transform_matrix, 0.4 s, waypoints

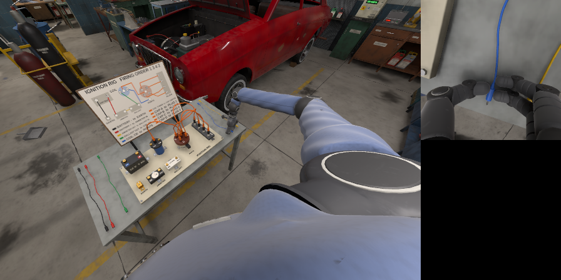R 772 -530 819, 1 0 -100, 61 -79 0, 7, tips 0 -13 155, 15 18 157, -15 15 157. Base. Camera 125 -42 1723, 55 -26 -79, -43 -90 0
matrix: 0.789 0.614 0.006 0.772 0.614 -0.789 0.000 -0.530 0.005 0.003 -1.000 0.819; gripper: 0.007; thumb: 0.000 -0.013 0.155; index: 0.015 0.018 0.157; middle: -0.015 0.015 0.157
base: 0.000 0.000 0.000

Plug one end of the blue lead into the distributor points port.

matrix: 0.789 0.615 0.004 0.771 0.615 -0.789 0.002 -0.530 0.004 0.001 -1.000 0.818; gripper: 0.000; thumb: 0.000 -0.009 0.154; index: 0.015 0.013 0.157; middle: -0.015 0.010 0.157
